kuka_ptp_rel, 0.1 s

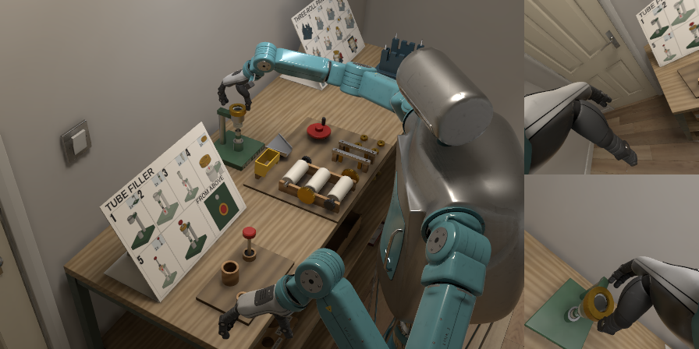R joints 64 61 -42 71 50 -70 31, 582 -552 189, 0 -1 -100, 88 -47 0, 68, tips 4 2 123, 21 85 125, 4 85 125. L joints 35 63 2 127 64 -101 32, 430 369 284, 0 0 -100, -100 0 0, 96, tips 15 12 123, 21 -106 124, 4 -106 125. Torso joints 327. Base. Camera 379 1059 1248, 5 -77 -64, -100 -8 1

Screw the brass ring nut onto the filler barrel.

R: PTP_REL {A1 1.75, A2 -2.28, A3 -0.19, A4 -3.89, A5 0.66, A6 0.89, A7 -4.17}
R: GRIP(71.3)
R: SET_thumb({thumb_x 2.0, thumb_y 0.1, thumb_z 0.2})
L: PTP_REL {A1 0.33, A2 -0.09, A3 -0.38, A4 -0.10, A5 -0.11, A6 -0.06, A7 0.04}
SET_base({forward 0.0, left 0.3, turn_left 0.05})
